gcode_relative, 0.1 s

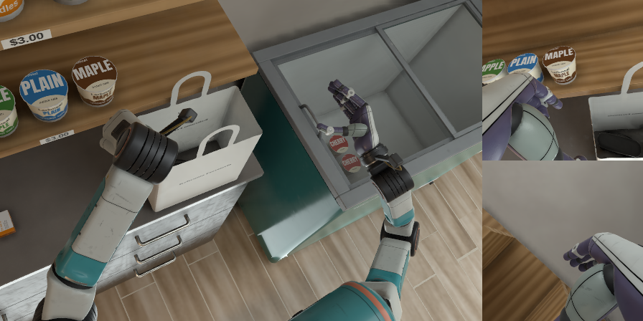R 495 -298 1297, 72 69 5, 68 -72 15, 93, tips 15 -10 122, 21 103 119, 4 105 123, -13 105 119, -28 101 98. L 558 115 1317, 1 -37 -93, -93 -34 13, 44, tips 15 -4 122, 15 -90 122, 6 -36 87, -9 -32 78, -18 -32 70. Camera 203 293 2103, 28 -37 -89, -46 -86 22

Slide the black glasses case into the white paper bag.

M2
